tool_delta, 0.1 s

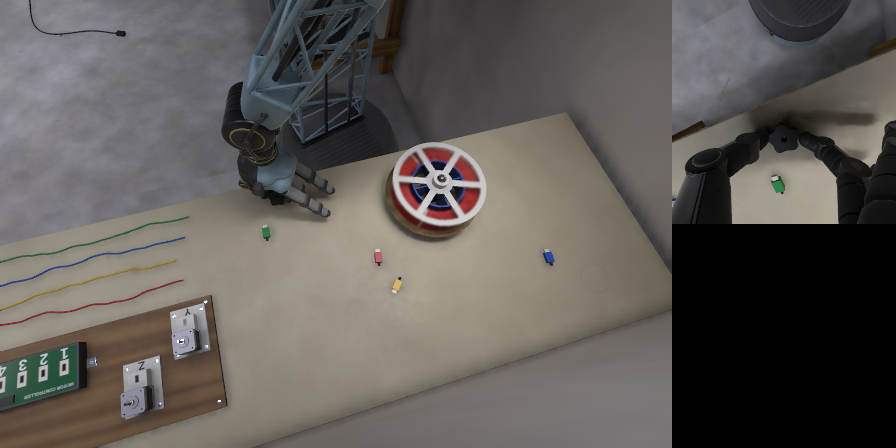R -129 702 340, 0 100 0, 98 0 -17, 39, tips 0 -32 176, 30 125 157, 0 30 178, -30 125 157. Base. Camera 726, 2 94 35, 100 -2 0

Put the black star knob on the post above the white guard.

R500500499500500500484t500506498i500493506m500489497r500493506 B500500500
